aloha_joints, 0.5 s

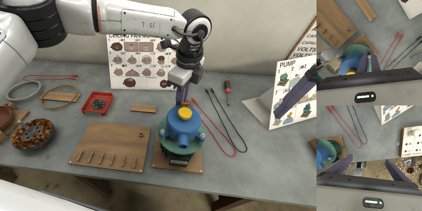R joints 102 57 -83 103 -80 105 -126, 441 -287 278, 0 0 -100, -11 -99 0, 128. L joints 105 12 -108 78 -73 79 131, 503 33 182, 0 0 -100, 93 -37 0, 12. Torso joints 373. Base. Head 15 48. Camera 146 21 560, 65 17 -74, 26 -97 0
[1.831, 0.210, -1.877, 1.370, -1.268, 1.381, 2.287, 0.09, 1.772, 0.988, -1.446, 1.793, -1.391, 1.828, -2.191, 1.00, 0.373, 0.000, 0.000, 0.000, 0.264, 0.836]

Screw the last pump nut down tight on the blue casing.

[1.804, 0.206, -1.839, 1.350, -1.298, 1.408, 1.877, 0.00, 1.772, 0.989, -1.446, 1.794, -1.391, 1.828, -2.191, 1.00, 0.373, 0.000, 0.000, 0.000, 0.266, 0.835]
